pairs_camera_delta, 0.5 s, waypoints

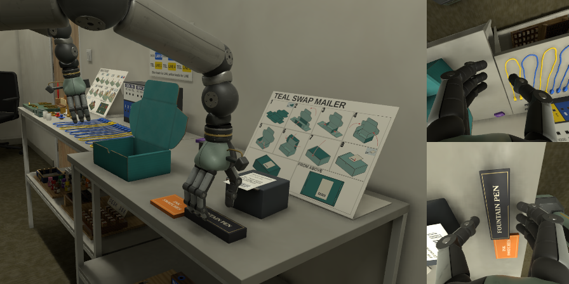R 3 138 810, -5 97 22, -78 10 -62, 67, tips 0 -43 145, 23 42 147, 0 42 147, -23 42 147. L -490 -97 1369, 10 94 34, -31 -29 90, 39, tips 0 29 145, 23 -28 147, 0 -27 146, -23 -27 147. Base. Camera 367, 4 -97 -22

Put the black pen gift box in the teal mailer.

R: position x=-3 y=+30 z=+6 grip=+1 thumb thumb_x=+0 thumb_y=+0 thumb_z=+0 index index_x=+0 index_y=+0 index_z=+0 middle middle_x=+0 middle_y=+0 middle_z=+0 ring ring_x=+0 ring_y=+0 ring_z=+0 | L: position x=+0 y=+0 z=+0 rotation rx=-0.1 ry=+0.0 rz=+0.0 grip=+1 thumb thumb_x=+0 thumb_y=+0 thumb_z=+0 index index_x=+0 index_y=+0 index_z=+0 middle middle_x=+0 middle_y=+0 middle_z=+0 ring ring_x=+0 ring_y=+0 ring_z=+0 | base forward=+0 left=+0 turn_left=+0.0
